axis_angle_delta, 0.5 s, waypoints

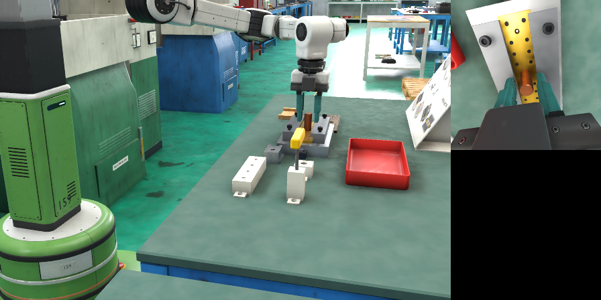R 752 39 76, 0 0 -100, -100 -2 0, 34. Base. Camera 911 -1238 398, -28 91 -31, 96 29 -1

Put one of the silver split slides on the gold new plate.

position: -0.6 1.9 6.0; rotation: 0.83 -0.52 0.18 0.3; gripper: 4.9
base: 0.0 0.0 0.0
